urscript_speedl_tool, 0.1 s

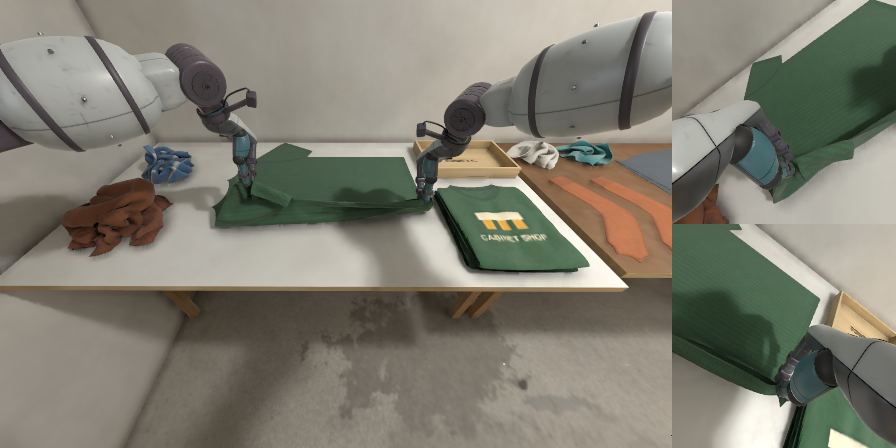R 260 420 542, 0 94 -33, 0 33 94, 0, tips 20 46 153, 30 62 155, 4 59 154. L -240 357 535, 0 94 -34, 0 -34 -94, 0, tips 22 -40 152, 30 -58 153, 6 -54 151. Base. Head 0 45. Camera 501, 0 71 71, 100 0 0

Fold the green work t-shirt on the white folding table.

speedl(in_tool([-0.006, 0.036, -0.014, 0.21, -0.01, 0.00]), a=5) # right
rq_move(255) # right
set_thumb([0.000, 0.000, 0.000]) # right
set_index([0.000, 0.000, 0.000]) # right
set_middle([0.000, 0.000, 0.000]) # right
speedl(in_tool([0.001, -0.103, -0.015, -0.26, 0.02, 0.01]), a=5) # left
rq_move(255) # left
set_thumb([0.000, 0.000, 0.000]) # left
set_index([0.000, 0.000, 0.000]) # left
set_middle([0.000, 0.000, 0.000]) # left
set_base([0.000, 0.000, 0.00])
set_head([0.00, 0.00])
